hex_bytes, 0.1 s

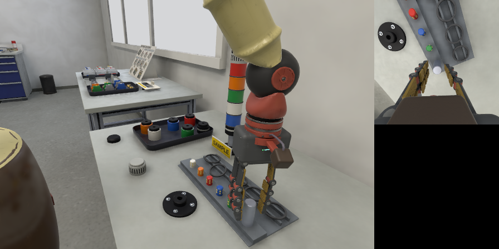R 137 335 354, -1 100 0, 99 1 11, 46. Camera 405, 0 39 92, 100 -1 0

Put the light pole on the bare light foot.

7FF806800800800800F37
